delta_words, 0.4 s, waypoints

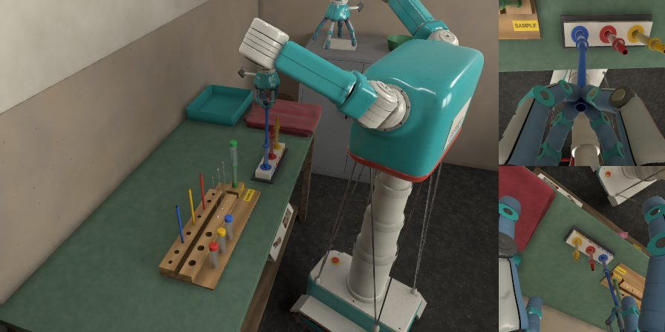R 302 426 1353, 0 100 0, -47 0 -88, 126, tips 0 -73 123, 72 0 123, 0 72 123, -72 0 123. L 56 588 1165, 3 100 5, -44 -3 90, 4, tips 0 8 123, 9 0 123, 0 -10 123, -9 0 122. Base. Camera 903, 0 59 81, 100 1 0

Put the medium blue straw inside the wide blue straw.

R near 1 L right 3 down 37 away 10 tipnear 4 tipleft 1 close 4t500485490i478498485m502526481r522498485 B500500500
